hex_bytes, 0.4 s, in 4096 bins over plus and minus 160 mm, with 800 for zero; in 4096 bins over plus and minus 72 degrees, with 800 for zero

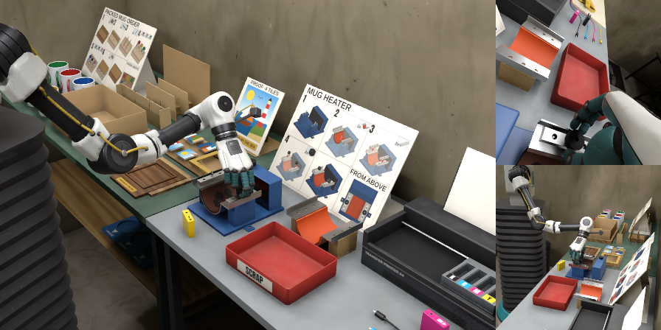R -18 844 1415, 1 100 1, 44 1 -90, 27, tips 15 26 124, 23 68 125, 6 69 125, -10 40 66, -21 39 60. Base. Camera 952, 0 48 88, 100 0 0

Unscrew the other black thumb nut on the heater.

8017FB7FB7FD7FB927C618018127F98007E37FA8007ED7FB800800800800800800800800800
